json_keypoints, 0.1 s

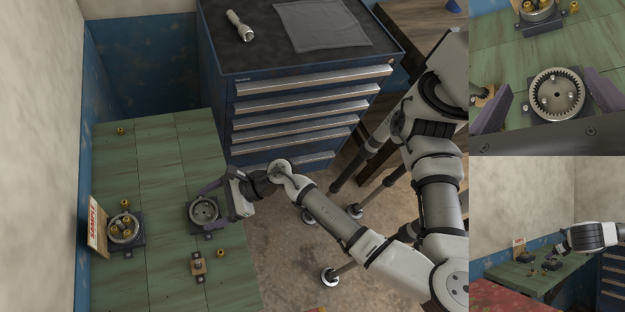R 743 40 81, 81 1 -58, 2 -100 0, 88. Camera 765 321 786, -15 -51 -85, -98 18 6
{"arm": {"points": [645.5, 38.2, 151.7, 741.8, 93.9, 81.2, 743.9, -14.4, 81.7]}}

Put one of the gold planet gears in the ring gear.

{"arm": {"points": [636.2, 56.2, 193.7, 730.0, 101.5, 122.3, 734.8, 22.7, 122.2]}}
